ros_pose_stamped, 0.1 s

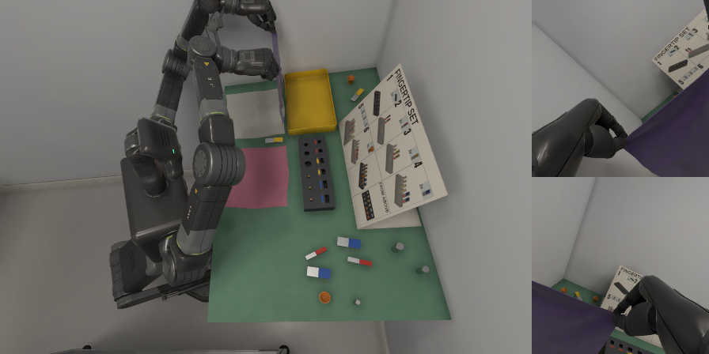R 548 159 294, 46 4 -88, 82 -41 41, 0, tips 14 39 125, 17 52 126, 6 45 62, -10 43 56, -22 42 51. L 625 354 293, 43 -7 -90, -83 37 -42, 0, tips 10 -42 124, 17 -49 125, 6 -45 63, -10 -43 56, -22 -42 51. Base. Camera 361 -442 846, 5 46 -89, 92 -38 -14
right_pose: {position: {x: 0.5485, y: 0.1591, z: 0.2937}, orientation: {x: 0.811, y: 0.533, z: 0.212, w: 0.113}}
right_gripper: {position: 0.0000}
right_thumb: {thumb_x: 0.0137, thumb_y: 0.0395, thumb_z: 0.1251}
right_index: {index_x: 0.0168, index_y: 0.0515, index_z: 0.1257}
right_middle: {middle_x: 0.0065, middle_y: 0.0451, middle_z: 0.0624}
right_ring: {ring_x: -0.0101, ring_y: 0.0433, ring_z: 0.0558}
right_little: {little_x: -0.0220, little_y: 0.0420, little_z: 0.0508}
left_pose: {position: {x: 0.6246, y: 0.3540, z: 0.2932}, orientation: {x: -0.541, y: 0.811, z: -0.152, w: 0.164}}
left_gripper: {position: 0.0000}
left_thumb: {thumb_x: 0.0097, thumb_y: -0.0421, thumb_z: 0.1242}
left_index: {index_x: 0.0173, index_y: -0.0492, index_z: 0.1249}
left_middle: {middle_x: 0.0063, middle_y: -0.0448, middle_z: 0.0628}
left_ring: {ring_x: -0.0099, ring_y: -0.0427, ring_z: 0.0558}
left_little: {little_x: -0.0217, little_y: -0.0417, little_z: 0.0512}
base: {forward: 0.0000, left: 0.0000, turn_left: 0.000}

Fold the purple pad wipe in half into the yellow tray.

right_pose: {position: {x: 0.5515, y: 0.1581, z: 0.2936}, orientation: {x: 0.811, y: 0.533, z: 0.212, w: 0.113}}
right_thumb: {thumb_x: 0.0161, thumb_y: 0.0556, thumb_z: 0.1198}
right_index: {index_x: 0.0186, index_y: 0.0373, index_z: 0.1201}
right_middle: {middle_x: 0.0065, middle_y: 0.0451, middle_z: 0.0623}
right_ring: {ring_x: -0.0102, ring_y: 0.0436, ring_z: 0.0556}
right_little: {little_x: -0.0216, little_y: 0.0420, little_z: 0.0508}
left_pose: {position: {x: 0.6276, y: 0.3529, z: 0.2927}, orientation: {x: -0.541, y: 0.811, z: -0.152, w: 0.165}}
left_gripper: {position: 0.0004}
left_thumb: {thumb_x: 0.0163, thumb_y: -0.0574, thumb_z: 0.1191}
left_index: {index_x: 0.0192, index_y: -0.0362, index_z: 0.1194}
left_middle: {middle_x: 0.0063, middle_y: -0.0445, middle_z: 0.0629}
left_ring: {ring_x: -0.0100, ring_y: -0.0428, ring_z: 0.0556}
left_little: {little_x: -0.0214, little_y: -0.0417, little_z: 0.0512}
base: {forward: -0.0002, left: 0.0000, turn_left: 0.000}
